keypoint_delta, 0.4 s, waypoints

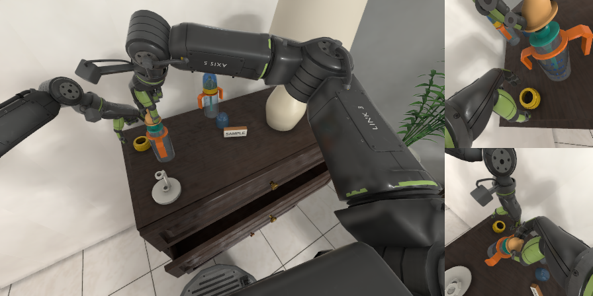R -197 277 380, 0 100 0, -66 0 75, 29, tips 15 25 124, 24 69 126, 6 68 125, -10 41 62, -21 40 56. L -303 398 436, 0 100 0, -68 0 -73, 72, tips 15 -3 124, 24 -90 125, 6 -90 125, -10 -40 66, -21 -39 60. Base. Camera 456, 0 73 68, 100 0 0

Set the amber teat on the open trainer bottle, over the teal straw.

R499506502491500511510500489t500504499i500499500m500497499r500500500l500500500 L500500500497500497504500503t500500500i500500500m500501500l500500500 B500500500
